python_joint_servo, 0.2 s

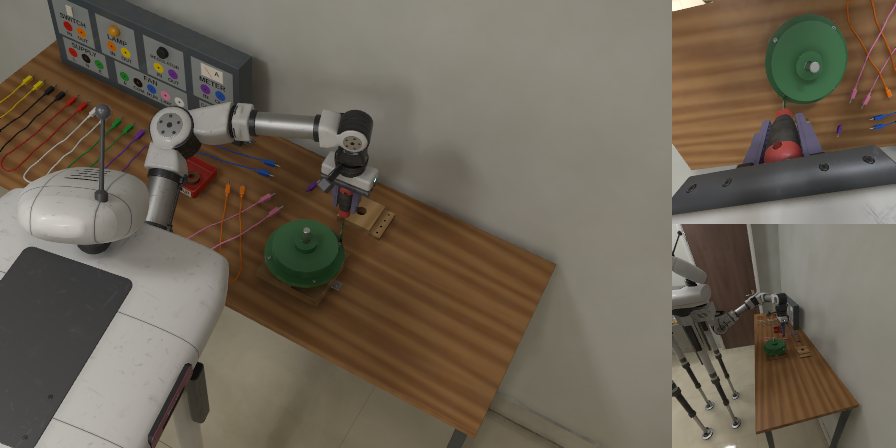R joints -17 114 80 94 65 97 -74, 652 -285 222, 0 0 -100, 11 99 0, 32. Torso joints 552. Base. Camera -461 -525 1569, 61 14 -78, 32 -94 8
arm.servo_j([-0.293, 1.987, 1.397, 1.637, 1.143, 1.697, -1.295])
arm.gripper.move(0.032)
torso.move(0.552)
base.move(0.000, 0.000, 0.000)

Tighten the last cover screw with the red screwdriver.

arm.servo_j([-0.290, 1.997, 1.402, 1.631, 1.136, 1.695, -1.833])
arm.gripper.move(0.001)
torso.move(0.551)
